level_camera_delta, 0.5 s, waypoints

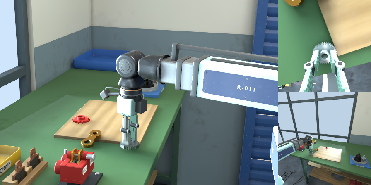R -17 493 1146, -1 100 1, 51 0 86, 24. Base. Camera 1350, 1 29 96, 100 -2 0

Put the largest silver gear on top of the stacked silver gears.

R510430590500500500490 B499500500
